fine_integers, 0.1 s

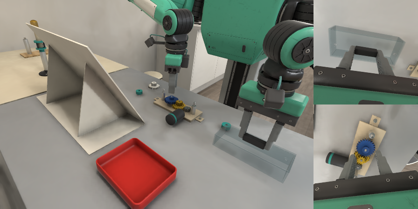R 514 15 80, 0 0 -100, -83 -56 0, 43. L 568 325 80, -1 0 -100, 7 -100 0, 47. Base. Camera 960 406 354, -59 -62 -51, -74 68 3
51377,1543,7964,-27760,14671,-3,4300,56780,32527,7969,31384,1063,-102,4702,0,0,0

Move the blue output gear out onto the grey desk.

51375,1471,7993,-27765,14660,-6,4300,56805,32461,5693,31388,1063,-29,3705,-1,9,-1
